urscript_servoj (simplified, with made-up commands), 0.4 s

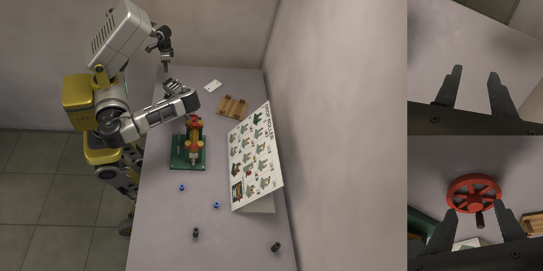R joints 97 -12 -119 93 73 -81 138, 400 52 45, 44 -24 -87, 48 88 0, 50. L joints 83 83 -79 129 -88 94 -139, 319 321 152, 0 0 -100, 9 100 0, 36. Torso joints 441. Base. Camera 167 -875 1166, 19 56 -80, 97 -24 6
right: servoj([1.6954, -0.2011, -2.0786, 1.6248, 1.2803, -1.4058, 2.4046])
right: rq_move(139)
left: servoj([1.4535, 1.4485, -1.3839, 2.2558, -1.5340, 1.6335, -2.4256])
left: rq_move(172)
set_torso([0.441])
set_base([0.000, 0.000, 0.0000])

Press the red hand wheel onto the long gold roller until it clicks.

right: servoj([1.6385, -0.1860, -2.1009, 1.5861, 1.2263, -1.3895, 2.3853])
set_base([0.000, 0.000, 0.0001])
